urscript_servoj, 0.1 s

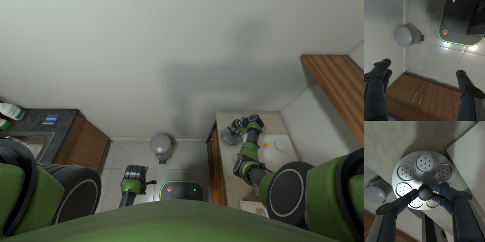R joints 28 16 64 38 -78 90, 528 -386 900, -4 -3 -100, -57 -82 5, 20, tips 0 -19 144, 12 18 145, -12 18 145. L joints -3 -44 125 0 -105 9, 172 232 953, 28 9 -96, -96 -7 -28, 126, tips 0 75 145, 12 -74 147, -12 -74 147. Torso joints 833. Base. Camera 96 2 1821, 50 1 -87, 3 -100 0
servoj([0.4803, 0.2784, 1.1124, 0.6628, -1.3648, 1.5656]) # right
rq_move(215) # right
set_thumb([0.000, -0.019, 0.144]) # right
set_index([0.012, 0.018, 0.145]) # right
set_middle([-0.012, 0.018, 0.145]) # right
servoj([-0.0524, -0.7686, 2.1777, -0.0069, -1.8262, 0.1548]) # left
rq_move(0) # left
set_thumb([0.000, 0.075, 0.145]) # left
set_index([0.012, -0.074, 0.147]) # left
set_middle([-0.012, -0.074, 0.147]) # left
set_torso([0.833])
set_base([0.000, 0.000, 0.0000])

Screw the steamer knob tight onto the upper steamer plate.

servoj([0.4487, 0.1665, 1.2533, 0.5395, -0.9776, 2.1792]) # right
rq_move(246) # right
set_thumb([0.000, 0.000, 0.137]) # right
set_index([0.012, 0.004, 0.140]) # right
set_middle([-0.012, 0.003, 0.139]) # right
servoj([-0.0579, -0.7679, 2.1787, -0.0052, -1.8279, 0.1603]) # left
set_base([0.000, 0.000, -0.0003])
